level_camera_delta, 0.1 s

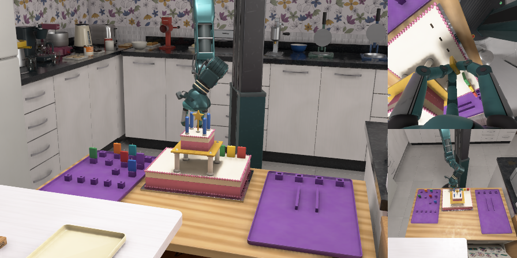R 14 504 1606, 1 100 7, 97 -2 25, 4, tips 0 -7 148, 15 9 152, -6 3 148. Base. Camera 653, 0 29 96, 100 -1 0

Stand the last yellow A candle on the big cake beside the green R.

R538505486500500499499t500511493i474485482m517490487 B500500500
